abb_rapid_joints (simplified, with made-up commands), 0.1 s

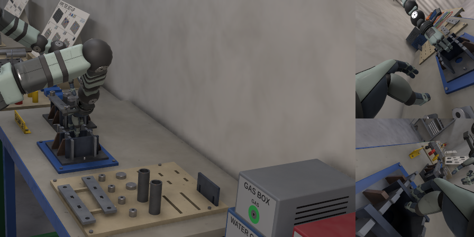R joints 113 19 49 106 15 -8 -86, 445 22 929, 5 1 -100, 9 100 1, 3, tips 14 30 105, 20 46 105, 6 45 106, -8 37 47. L joints 123 41 19 84 -28 -47 -80, 545 195 1020, 7 -34 -94, -19 92 -34, 50, tips 13 -8 104, 20 -70 105, 5 -71 106, -8 -34 55. Torso joints 761. Base. Camera -395 -1638 1645, 58 75 -33, 80 -59 7
T_ROB_R: MoveAbsJ [112.6,19.3,49.2,106.2,14.7,-8.0,-85.8], v10, fine, tool0;
T_ROB_R: g_MoveTo 3.3;
T_ROB_R: Set_thumb [13.8,29.9,104.9];
T_ROB_R: Set_index [20.3,46.2,105.3];
T_ROB_R: Set_middle [6.2,45.4,105.5];
T_ROB_R: Set_ring [-8.3,36.6,46.7];
T_ROB_L: MoveAbsJ [123.4,40.6,18.8,83.5,-27.7,-46.5,-80.4], v10, fine, tool0;
T_ROB_L: g_MoveTo 49.8;
T_ROB_L: Set_thumb [12.7,-8.2,104.4];
T_ROB_L: Set_index [19.9,-70.5,105.3];
T_ROB_L: Set_middle [5.1,-70.7,105.5];
T_ROB_L: Set_ring [-8.4,-33.7,55.4];
Set_torso [761.4];
Set_base [0.0,0.0,0.0];

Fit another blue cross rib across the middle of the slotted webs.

T_ROB_R: MoveAbsJ [112.7,19.3,49.2,106.3,14.7,-8.1,-85.8], v10, fine, tool0;
T_ROB_R: g_MoveTo 3.9;
T_ROB_R: Set_thumb [13.8,29.1,104.9];
T_ROB_R: Set_index [20.2,47.2,105.3];
T_ROB_R: Set_middle [6.5,46.3,105.5];
T_ROB_R: Set_ring [-8.2,36.2,46.7];
T_ROB_L: Set_thumb [12.8,-8.0,104.4];
T_ROB_L: Set_index [19.9,-70.8,105.3];
T_ROB_L: Set_middle [5.1,-70.9,105.5];
T_ROB_L: Set_ring [-8.4,-33.5,54.7];
Set_base [-0.1,0.0,0.0];
